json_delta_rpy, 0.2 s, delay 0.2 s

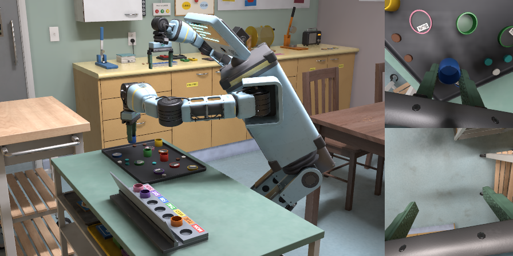R 524 -342 335, 1 0 -100, 76 65 1, 110. L 604 77 85, 2 0 -100, 17 98 1, 35. Base. Camera 223 1935 702, 6 -95 -29, -100 -6 0

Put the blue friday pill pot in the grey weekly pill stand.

{"left": {"position": {"x": -14.3, "y": 45.2, "z": 2.4}, "grip": 0.27}}
